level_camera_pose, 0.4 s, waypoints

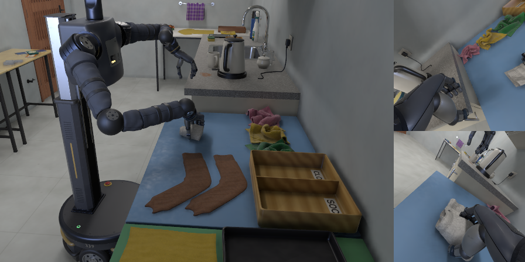R -11 644 1331, 5 99 16, 28 -17 95, 62, tips 15 8 124, 21 85 125, 4 86 125, -13 85 121, -27 86 110. L -47 464 1628, 0 100 1, -100 0 -3, 40, tips 15 -19 125, 21 -74 125, 4 -74 126, -12 -75 122, -27 -77 109. Base. Camera 670, 1 43 90, 100 -2 0
R497661583505599516528483595062t500500500i500500500m500500500r500500500l500500500 L488616657500600501400500497040t500500500i500500500m500500500r500500500l500500500 B500500500

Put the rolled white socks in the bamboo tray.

R498660584503599513527486595029t501524497i500486499m500490499r500490500l500491499
